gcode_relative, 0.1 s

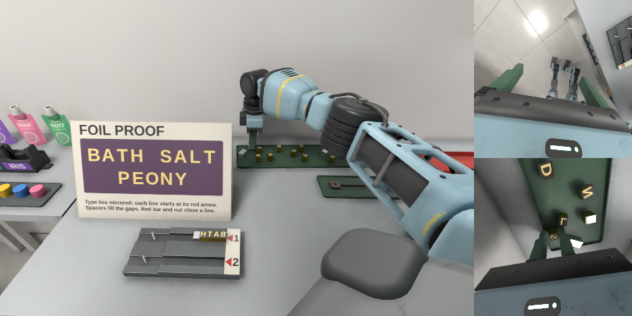R 647 -499 829, 1 1 -100, -76 64 0, 23. L 380 209 1106, -1 0 -100, 0 -100 0, 110. Base. Head -40 38. Camera 203 -56 1250, 60 -51 -61, -64 -76 0

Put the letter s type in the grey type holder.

G4 P0
